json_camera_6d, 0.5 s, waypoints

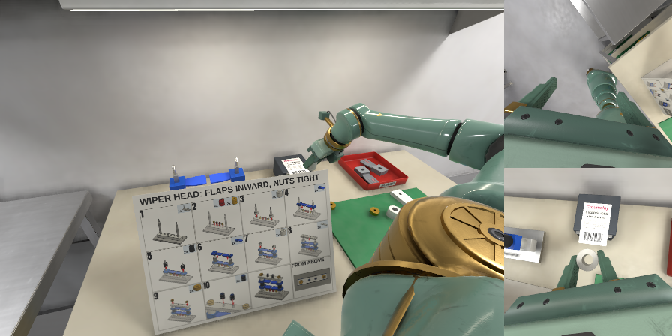R 194 -17 728, -28 46 84, 84 -32 45, 35. L -484 174 42, 0 81 58, 66 -44 61, 110. Base. Head -49 35. Camera 568, 0 -81 -58
{"right": {"position": [0.194, -0.017, 0.728], "rotation": [-0.476, -0.828, 0.297, 0.835, -0.320, 0.448], "gripper": 0.035}, "left": {"position": [-0.484, 0.174, 0.042], "rotation": [-0.752, -0.383, 0.537, 0.659, -0.436, 0.612], "gripper": 0.110}, "base": [0.000, 0.000, 0.000], "head": [-0.850, 0.619]}

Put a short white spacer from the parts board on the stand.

{"right": {"position": [0.058, -0.055, 0.684], "rotation": [-0.826, -0.556, -0.089, 0.288, -0.552, 0.782], "gripper": 0.025}, "left": {"position": [-0.484, 0.174, 0.042], "rotation": [-0.752, -0.383, 0.537, 0.659, -0.436, 0.612], "gripper": 0.110}, "base": [0.000, 0.000, 0.000], "head": [-0.848, 0.620]}
